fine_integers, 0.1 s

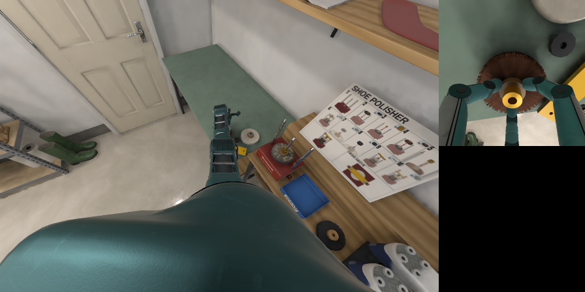R 653 153 46, -1 0 -100, -100 -4 1, 36, tips 0 -26 152, 23 14 152, -23 13 152. Camera 96 19 800, 49 14 -86, 27 -96 0
65348,15272,4635,22650,-21685,-85,3625,0,-2574,15170,2345,1354,15201,-2292,1323,15200

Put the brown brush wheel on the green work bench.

65518,15194,3792,22735,-21671,22,2181,0,-1142,14571,423,199,14260,-373,270,14263
